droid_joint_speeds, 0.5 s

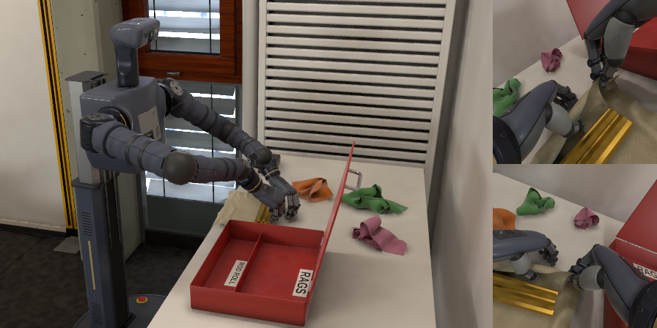R joints 86 20 -109 99 -140 51 -73, 549 48 863, -2 35 -94, 100 5 -1, 0, tips 15 41 125, 22 50 126, 4 49 126, -12 47 122, -28 49 109. L joints 37 44 -54 105 38 -49 45, 552 123 821, 4 -30 -95, -97 23 -12, 32, tips 15 -23 124, 21 -70 125, 4 -71 125, -13 -71 122, -28 -73 109. Torso joints 680. Base. Camera 1031 -1624 1747, -31 87 -38, 94 33 0

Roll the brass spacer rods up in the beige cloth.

[0.00, 0.00, 0.00, 0.00, 0.00, 0.00, 0.00, 1.00, 0.000, 0.000, 0.000, 0.000, 0.000, 0.000, 0.000, 0.000, 0.000, 0.000, 0.000, 0.000, 0.000, 0.000, 0.000, 0.01, 0.06, -0.01, 0.08, -0.17, -0.19, 0.03, 0.66, 0.000, 0.000, 0.000, 0.000, 0.000, 0.000, 0.000, 0.000, 0.000, 0.000, 0.000, 0.000, 0.000, 0.000, 0.000, 0.000, 0.000, 0.000, 0.000]
